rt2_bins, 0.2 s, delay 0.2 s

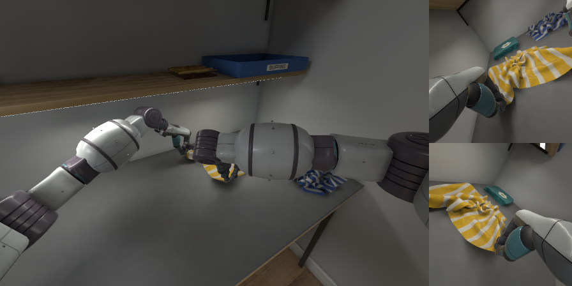R 761 7 873, 6 -4 -100, 82 -57 8, 0, tips 20 50 153, 31 58 153, 4 59 154. L 917 229 872, 5 -4 -100, -77 64 -7, 0, tips 18 -51 153, 30 -58 153, 3 -60 154. Base. Head 6 32. Camera 245 9 1344, 85 9 -52, 10 -99 0

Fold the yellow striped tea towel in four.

0 119 119 129 128 125 142 255 128 128 128 128 128 128 128 128 128 107 133 129 127 125 137 255 128 128 128 128 128 128 128 128 128 128 128 128 128 128
